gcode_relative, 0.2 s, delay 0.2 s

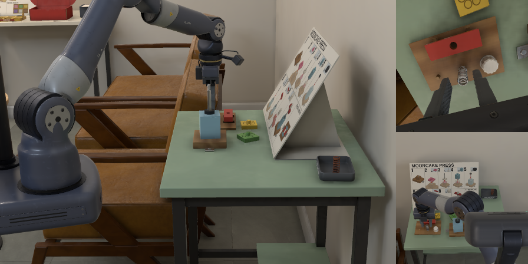R 539 273 60, 0 0 -100, -29 -96 0, 35. Camera 94 -1392 566, 22 92 -33, 97 -24 -2

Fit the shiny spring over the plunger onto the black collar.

G91 G1 X0.3 Y0.1 Z-3.3
